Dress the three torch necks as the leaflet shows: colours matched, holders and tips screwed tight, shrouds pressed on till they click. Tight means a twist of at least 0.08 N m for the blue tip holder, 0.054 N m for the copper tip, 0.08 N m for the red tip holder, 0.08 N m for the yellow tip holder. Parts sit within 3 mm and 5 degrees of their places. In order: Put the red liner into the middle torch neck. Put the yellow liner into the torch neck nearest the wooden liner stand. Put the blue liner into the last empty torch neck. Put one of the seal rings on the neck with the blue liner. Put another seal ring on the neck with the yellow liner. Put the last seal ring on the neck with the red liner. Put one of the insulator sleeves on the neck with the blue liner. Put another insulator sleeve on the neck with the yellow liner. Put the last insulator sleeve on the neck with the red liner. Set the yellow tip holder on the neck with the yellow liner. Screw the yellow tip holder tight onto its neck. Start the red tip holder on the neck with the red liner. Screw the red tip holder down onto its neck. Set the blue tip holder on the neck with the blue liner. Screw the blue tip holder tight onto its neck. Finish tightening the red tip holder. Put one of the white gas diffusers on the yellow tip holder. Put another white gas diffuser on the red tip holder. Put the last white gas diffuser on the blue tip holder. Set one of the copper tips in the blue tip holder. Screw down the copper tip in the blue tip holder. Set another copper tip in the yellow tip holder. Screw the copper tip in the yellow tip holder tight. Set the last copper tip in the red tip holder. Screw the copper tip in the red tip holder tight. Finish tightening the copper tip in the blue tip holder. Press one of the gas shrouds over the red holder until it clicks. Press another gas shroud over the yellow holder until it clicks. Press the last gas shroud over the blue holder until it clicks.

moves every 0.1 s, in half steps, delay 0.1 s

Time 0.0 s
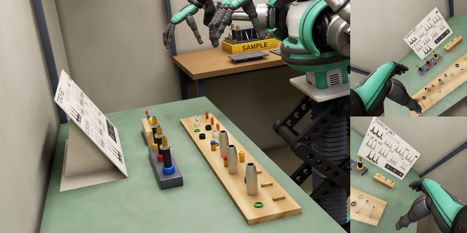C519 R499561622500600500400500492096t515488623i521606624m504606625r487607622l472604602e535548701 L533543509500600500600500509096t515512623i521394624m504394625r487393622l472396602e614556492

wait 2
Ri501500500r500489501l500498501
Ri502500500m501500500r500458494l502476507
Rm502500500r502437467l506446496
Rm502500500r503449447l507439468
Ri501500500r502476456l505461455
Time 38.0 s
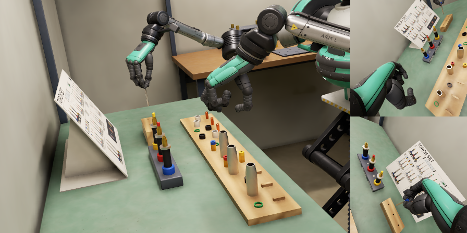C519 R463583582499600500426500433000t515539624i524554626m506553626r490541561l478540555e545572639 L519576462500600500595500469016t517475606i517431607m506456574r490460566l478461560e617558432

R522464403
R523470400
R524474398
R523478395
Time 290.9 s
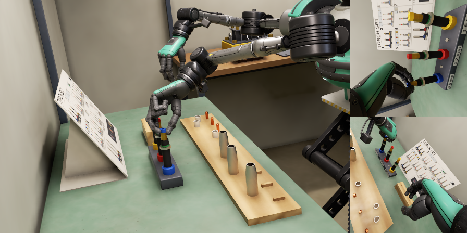C519 R489586604500600500427500432029t515525624i523569626m506569625r490540566l479539559e569558672 L480597504485571431598501479008t517463623i523441625m506441625r491460560l479461554e568544474

L503502497500540500500
L504502495500540500500i498516493l500499499
L503500493500538500500r499499499l500499499
L500500494500524500500e521494472
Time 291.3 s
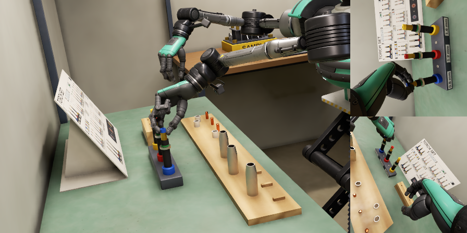C519 R489586604500600500427500432029t515525624i523569626m506569625r490540566l479539559e569558672 L480597505466571438587500451004t517461623i523444624m503441626r491459557l479460552e574543464

Lt499473487i497513495m502518489r499499499l500499499
L495502496500502500500
hold
hold
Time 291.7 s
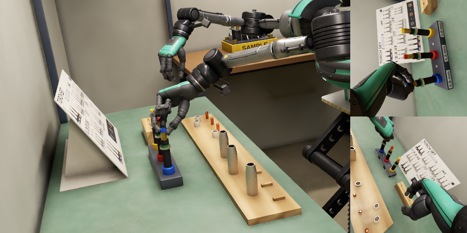C519 R489586604499600500427500432029t515525624i523569626m506569625r490540566l479539559e569559672 L481597505461571442583500445003t518461622i524445624m501442625r490458556l478459551e576542460

L498500499500500500500t498474488m505518489r500499499
hold
Lt497475488m505519488
hold
L500500500500500500500
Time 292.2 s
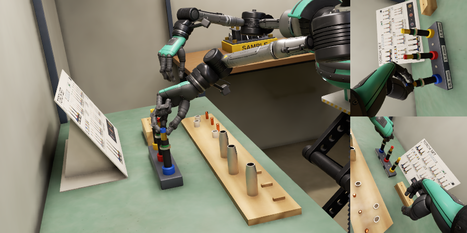C519 R489586604500600500427500432029t515525624i523569626m506569625r490540566l479539559e569559672 L481597505461572442583500444003t517461622i524445624m501441625r490457556l478459551e576542460

Lt496474488i497510496m498518490
Lt498475488i498509496m496515493
Lt504472486
Li499508496
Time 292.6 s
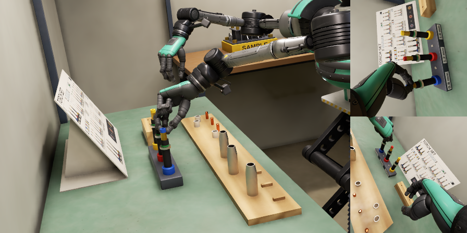C519 R489586604500600500427500432029t515525624i523569626m506569625r490540566l479539559e569559672 L481597506461572443582500443000t514459622i522451622m508442624r490457556l478459551e576542460

Lt504473486
L493498489t502485493i499504498m499510496
L492498486499502502500t499500499i500499500m500501500
L491498484499504502500t499502500i500498501m500499500
L491500484t498503500i500497500m501498500
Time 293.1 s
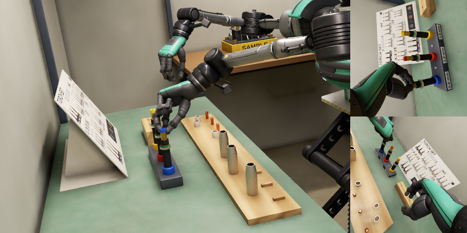C519 R489586604499600500427500432029t515525624i523569626m506569625r490540566l479539559e569559672 L481597506460572443582500442000t516459622i524451623m506441625r490457556l478459551e577542460

Lt497502500m500499499
Lt497502500i500497500m500498500
Lt497508501i501490502m500494500r500502502l500501502
Lt497510501i501487502m500493500r500502506l500502505
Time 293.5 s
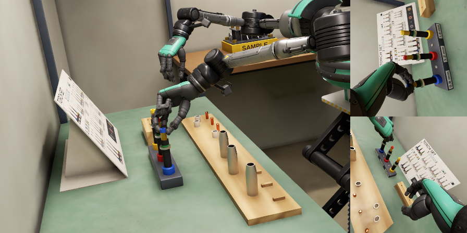C519 R489586604499600500427500432029t515525624i523569626m506569625r490540566l479539559e569559672 L481597505459571443581500441005t517463622i524447623m506438625r490457556l478459551e577542459

Lt497510502i500487502m500497500r500502505l500501504
L499500497500498500500t500504501i499493501m500501500r500499505l501502503
L499498502499494502500t501500501i499499501r500500504l501501504
L501498503499492502500r500500504l501501504
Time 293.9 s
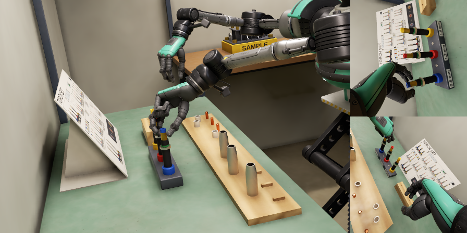C519 R489586603500600500427500432029t515525624i523569626m506569625r490540566l479539559e569559672 L480597504459571443582500442026t514474624i524433625m506433625r490459561l478460555e577543459

Li500502500r500501503l500499503
Ll500500501
Ll500500501
hold
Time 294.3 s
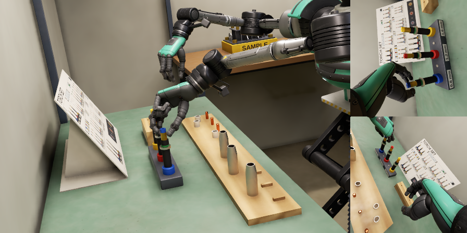C519 R489586604500600500427500432029t515525624i523569626m506569625r490540566l479539559e569559672 L480597504461571441583501445022t515472625i524435625m507435625r490460566l478461559e576543460

R501498496502500501500t500501500i500499500 L500490500
R500498489503498503500t500506499i500496499m500498500 L500474500
R497498473507496509500t500502500i500498500m500499500 L504458495503498499500
R495498451513494516500t500503500i500498500 L513450483506498496500
R491496428517492522500t500506498i500496499m500497499r500500498l500500499 L527452468514494492500t500498500i500501500
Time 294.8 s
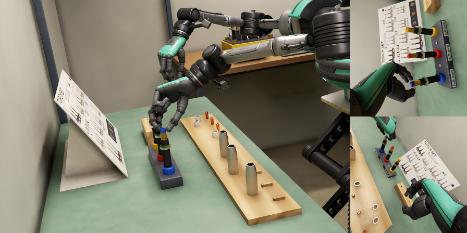C519 R488586601497600503428499431023t515528624i523566625m506568625r490540566l479539559e568559671 L480592504461571441584501445022t515472625i524435625m507435625r490460566l478461560e577541459

R490496408519490522500t500499500i500501500m500499500r500500501l500500501 L546464445524490488500t501493498i500503499m500502499r500500499l501500499
R488496397519490524500i500501500 L560478431532488484500t500498500i500501500m500500501r500500501l501500500e569496436
R487496393519490524500l500500501e441496435 L563488423534488483500t500495499i500502500m500502500r500500499l500500499e575502437
R486496394519490524500 L564494426534488483500t500493498i499504499m500503499r500500497l500500498e578508442
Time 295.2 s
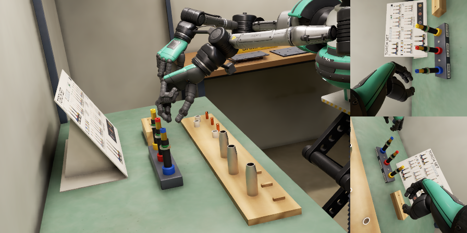C519 R485585584481597515433498426022t515529624i524566625m506566625r490540566l479539560e558560661 L489585494470582451587502450017t516467624i524437625m507436625r490460565l479461559e587539449

R486496396519490524500 L564496426534486483500t500502500i500501500m500501500r500500501l500499500
R488500397519490524500 L564502426535486481500i500499500r500500501l500500501
R486500396519492524500 L565502424535488481500
R486502394519490524500 L565502424533488480500
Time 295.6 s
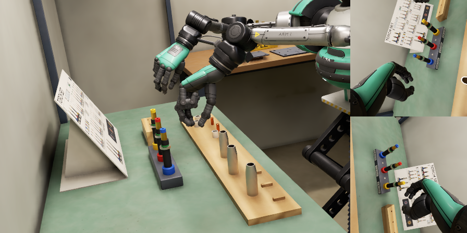C519 R482585563464590526439498421024t515527624i523566625m506566625r490540567l479539560e546558645 L503585480484594471591503459015t515467624i524438625m507437625r490460566l479461559e604542438

R486506394519490524500e470490410 L565504424532486482500
R487512399519490524500 L557502434530488483500
R487520403517490523500 L543502450524492488500
R489528417513492518500 L527500469514494492500
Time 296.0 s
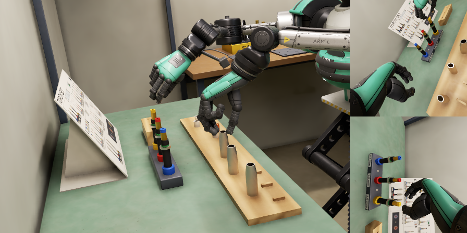C519 R478585541448578535444499417024t515527624i523566625m506566625r490540567l479539560e539557625 L517586466497600493595501467018t515469624i524437625m507437625r490460566l478461559e619548432

R488530440507496511500 L511500487506498496500
R492526465
R497514486
R500504496
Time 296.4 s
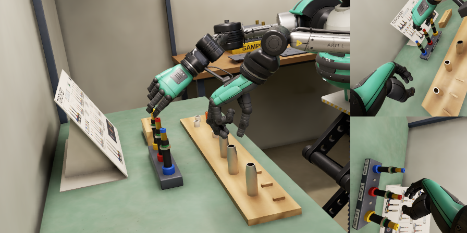C519 R475590527440571538447500415024t515527624i523566625m506566625r490540567l479539560e538559611 L520586462500600500595500469018t515469624i524437625m507437625r490460566l478461559e623549431

hold
hold
hold
R500512500
R501524498501498498500
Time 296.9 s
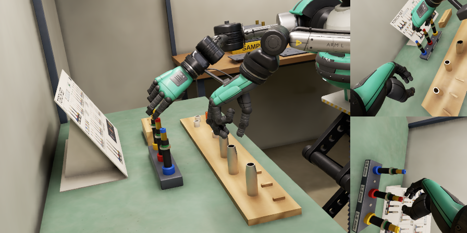C519 R475591526440571537447500415024t515527624i523566625m506566625r490540567l479539560e538559611 L520586462500600500595500469018t515469624i524437625m507437625r490460566l478461559e623549431

R501530498
R501528498t500502500i500498500m500498500 L500500500
R500520500t500503500i500499500m500499500r500500499
R500510500t501511498i500495499m500496499r500500498l500500498
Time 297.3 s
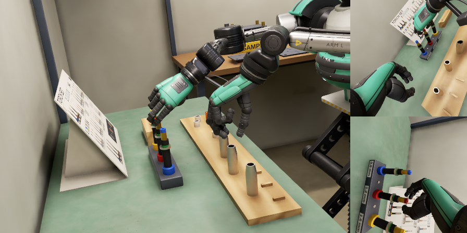C519 R475597526440571537448501415023t515527624i523565625m506566625r490540567l479539560e538562611 L520586462500600500595500469018t515469624i524437625m507437625r490460566l478461559e623549431

R500504500t500501500i500499500m501500500r499500500l501500500
Rt500507498i500496499m500496499r500500499l500500499
Rt501512496i499494498m500494498r500500497l500500497
Rt502517494i499492497m499492497r500500497l501500497
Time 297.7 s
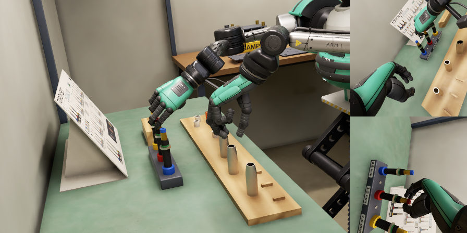C519 R475598526440571537448500415016t515532624i524562625m506564624r490540566l479539559e538562611 L520586462500600500595500469018t515469624i524437625m507437625r490460566l478461559e623549431

Rt503524490i498489496m499490496r500500497
R501498498500502500500t503528487i498487495m499489495r500500497l501501498
R499498497500516500500t503528487m500489495l500500498e500492477
R495498496499532502500i498487495m500488494r500500497l500500498
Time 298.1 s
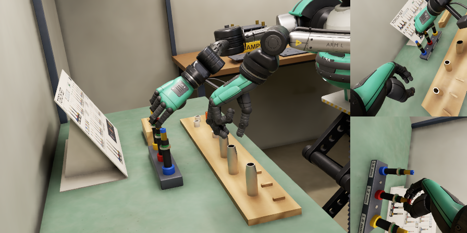C519 R476598526440571537447501415008t516536622i523559624m505560623r490540562l479540556e538563611 L520586462500600500595500469018t515469624i524437625m507437625r490460566l478461559e623549431

R496498494499540502500t503528487m500487494r500500497l500500498
R496498494502540501500i498487496l500501498
R495498496502540501500i498488496r500501498l500501498
R495498496500542500500
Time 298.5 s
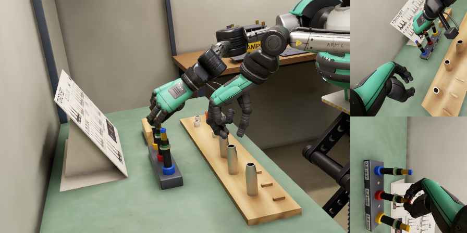C519 R475598526451571551428500430008t514536623i523557623m506559623r490540558l479540553e539562600 L520586462500600500595500469018t515469624i524437625m507437625r490460566l478461559e623549431

R495498496500542500500
R495498496502540501500t506530486r499501499l500501499
R494498498502540501500
R496498499501538503500t508531485i498491496r499501499
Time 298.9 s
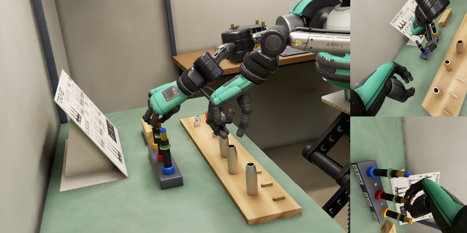C519 R475598525469571563411501454007t513535623i523556623m506559623r490541557l478541552e543561585 L520586462500600500595500469018t515469624i524437625m507437625r490460566l478461559e623549431

R497498503501524503500
R499498504500510500500
R498500506500502500500t502525488m499485493r500502499
R497500507t499524488i498488495
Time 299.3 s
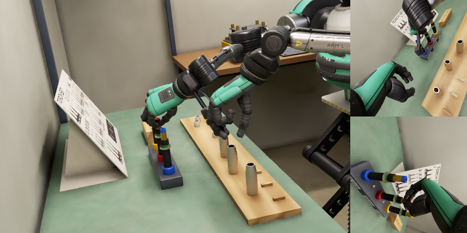C519 R475598524480571568404501471001t520542621i523555623m506561624r490542556l478542551e548561574 L520586461500600500595500469018t515469624i524437625m507437625r490460566l478461559e623549431

hold
R499500502500500500500
hold
hold
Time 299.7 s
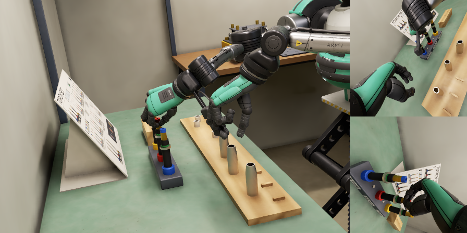C519 R475598524480571568404500472001t520542621i523555623m507561624r490543556l478542551e548561574 L520586462500600500595500469018t515469624i524437625m507437625r490460566l478461559e623549431

hold
R499500502
hold
hold
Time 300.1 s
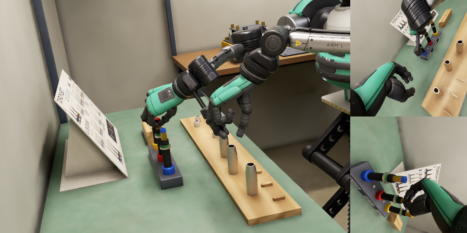C519 R475598524480571568404501472001t520542621i523555623m507560624r490543556l478542551e549561574 L520586462500600500595500469018t515469624i524437625m507437625r490460566l478461559e623549431

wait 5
R500500500
R499500502500502500500t499522490i499490496m499485494r500500501
R498500506500506500500t498509497i500497499m499492497r500498503l500500502
R496500509500508500500t496493502i501507502m499501500r500497506l501497505
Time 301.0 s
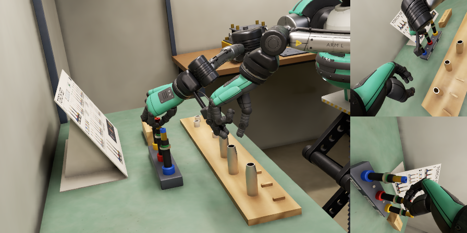C519 R475598524481571568404501472000t519542622i523555623m507560625r490543556l478542551e549561573 L520586462500600500595500469018t515469624i524437625m507437625r490460566l478461559e623549431

Rt495486502i501511502m499505500r500498508l501498507
Rt495484503i501512502m500505500
Rt495487502i500506501r500500504l500500503
Rt498495500r500500502l500500502
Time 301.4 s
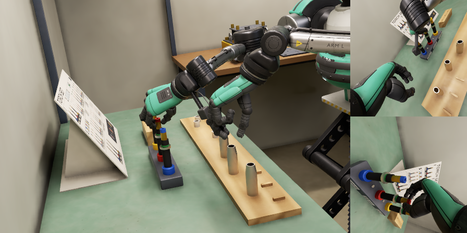C519 R475598525483571568403501475018t516531624i524564625m506565625r490540564l479539558e550560572 L520586462500600500595500469018t515469624i524437625m507437625r490460566l478461559e623549431

R500498500494496500500t500501500i500499500m500499500
R498492506480492497500m500499500e467494558
R495490513471488493500e458488583
R496492516466486489500
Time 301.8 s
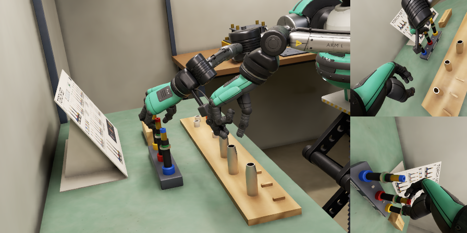C519 R475598525482575563404500472023t514527625i524565626m506565625r490540566l479539560e546560577 L520586462500600500595500469018t515469624i524437625m507437625r490460566l478461559e623549431

R500494511464486487500
R500494506464486487500
R500496506464486487500
R500496506465486485500
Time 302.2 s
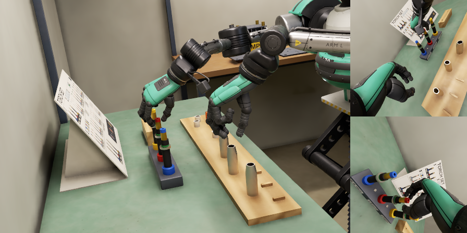C519 R474597527483590541407499463022t515528625i524565626m506565625r490540566l479539560e540561594 L520586462500600500595500469018t515469624i524437625m507437625r490460566l478461559e623549431

R497496507468486484500
R497496507468486484500
R497500507468486482500
R497500507468486482500
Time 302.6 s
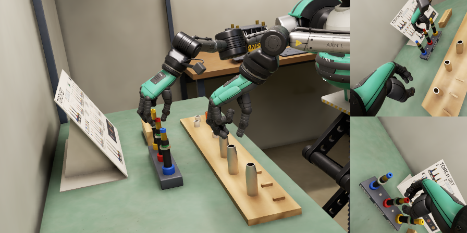C519 R474597527490598517412499453022t515528625i524565626m506565625r490540566l479539560e539565605 L520586462500600500595500469018t515469624i524437625m507437625r490460566l478461559e623549431

R498500506476470484500
R499502502488434491500
R499500502497412497500
R499500502498412499500
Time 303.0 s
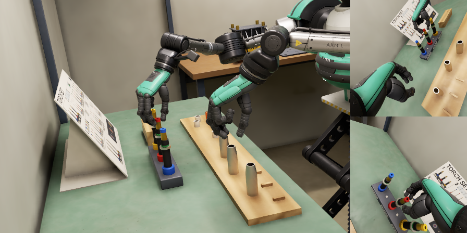C519 R474597528500600500427500432022t515528625i524565626m506565625r490540566l479539560e539569611 L520586462500600500595500469018t515469624i524437625m507437625r490460566l478461559e623549431

R501498498497432501500
R501500498497466501500
R500500500500490500500
hold
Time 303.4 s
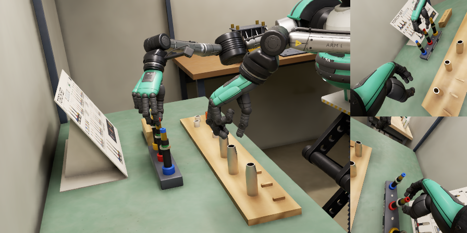C519 R474597528500600499466499406022t515528625i524565626m506565625r490540566l479539560e539568607 L520586462500600500595500469018t515469624i524437625m507437625r490460566l478461559e623549431

hold
R501498496t500506500i500494500m500495500
R502498494502500501500
R504498495t500506500i500494500m500495500
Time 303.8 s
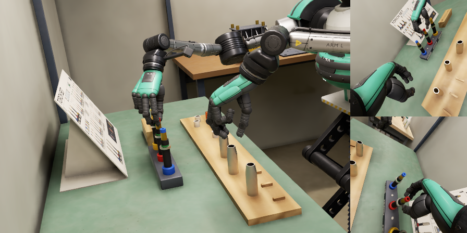C519 R474597528500600499466499406020t515529625i524564626m506564625r490540566l479539560e539568607 L520586462500600500595500469018t515469624i524437625m507437625r490460566l478461559e623549431

R503500499500506500500t500505500i500494500m500495500
R500500500500536500500i500494500m500495500
R500500500501566498500t500500499i499499500m500495500
R502500501500582500500t501508497i499495498m500498498
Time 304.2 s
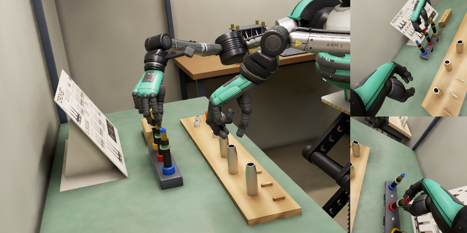C519 R474597527500600500457500410009t514534625i525558626m506558626r490540566l479539560e539569608 L520586462500600500595500469018t515469624i524437625m507437625r490460566l478461559e623549431

R500502500500584500500t503520493i497490496m500493496r500500498l500500498
R500500500500570500500t505530488i497485494m499488493r500500497l501500497
R500498500500552500500t506532486i496484493m499486493
R498498499502528501500r500500497l501501497
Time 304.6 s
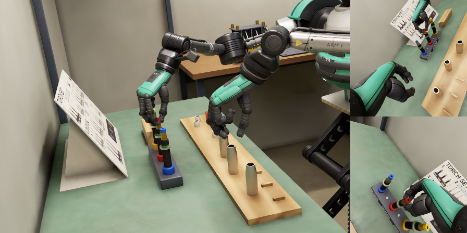C519 R475597527500600500416500446006t512536624i524556626m506558625r490540564l479539558e539569610 L520586462500600500595500469018t515469624i524437625m507437625r490460566l478461559e623549431

Rt509530486i496486494m499485492r500500497
R497498501500502500500l500500498
Rt510531486r500500497l500500498e499492502
hold
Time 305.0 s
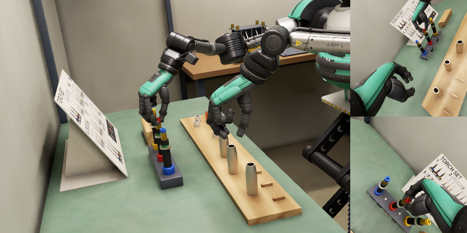C519 R475597527500600500409500458004t511537624i524555625m506557625r490540561l479540555e539569609 L520586462500600500595500469018t515469624i524437625m507437625r490460566l478461559e623549431

Rt511530486r500501497l500501498
R497500501500504500500
R497500501501534498500
R496500500501560498500i496485493m500487493r500501498l500501498
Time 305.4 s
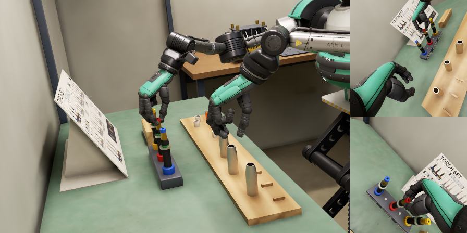C519 R475597527500600500409500459004t511537624i524555625m505556625r490541558l478541553e539568609 L520586462500600500595500469018t515469624i524437625m507437625r490460566l478461559e623549431

R496500500500548500500
R497500501500520500500
Rt515530486r499502499
hold
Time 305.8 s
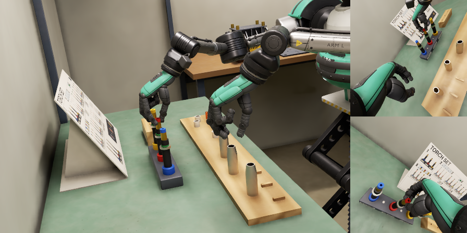C519 R474597526500600500401500487004t508537623i523555625m506556625r490542556l478542551e539567604 L520586462500600500595500469018t515469624i524437625m507437625r490460566l478461559e623549431

Rt512524491i498488495m499490495r500501500
R499500497501504498500t503508498i500495499m500499500r500499500
R499500497501508498500t498500500i500499500m500504502
Rt498499500i499500500m500505502r500499500
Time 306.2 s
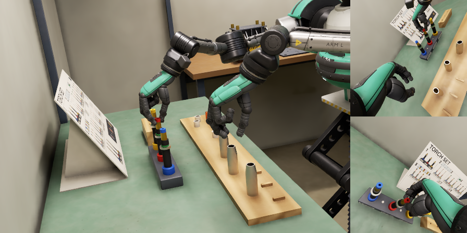C519 R474597527500600500401500489003t510536624i523557626m506552623r490543556l478542551e539567603 L520586462500600500595500469018t515469624i524437625m507437625r490460566l478461559e623549431

Rt499499499i499501499m500505500
Rt500498499i500502499m500504500
Rt502495499i500506499m500506500r500499502l500499501
Rt505493500i500508500m500507501r500497503l501497503
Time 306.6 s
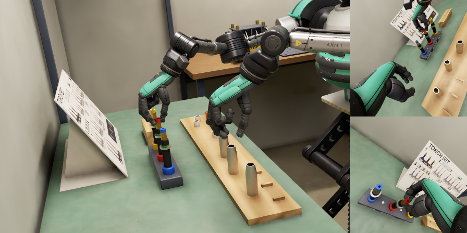C519 R474597527501600500400501491010t508534624i523558625m506558624r490542556l478542551e539567602 L520586462500600500595500469018t515469624i524437625m507437625r490460566l478461559e623549431

Rt505495501i500506501r500499506l500499504
Rt505503501i501498500m500498500r500500509l501499508
hold
Rt502506500i500494500m500495500r500500504
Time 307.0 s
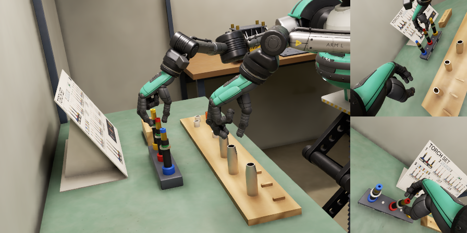C519 R474597527501600500400501491021t513528624i523565626m506564625r490540562l478540555e539567602 L520586462500600500595500469018t515469624i524437625m507437625r490460566l478461559e623549431

Rt501505500i500496500m500496500
Rt501500500i500496500m500496500
Ri500495500m500496500
Ri500495500m501496500
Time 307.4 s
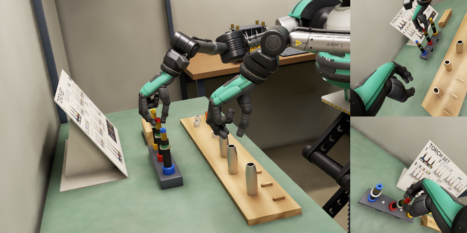C519 R474597527501600500400501491011t515533625i524559625m506558625r490540566l479539560e539567602 L520586462500600500595500469018t515469624i524437625m507437625r490460566l478461559e623549431

Ri499500500m501496500
Ri500501499m500498500
Rt501508498i499496498m499498498r500500499l500500499
Rt501513497i499492498m499496498r500500497l500500497
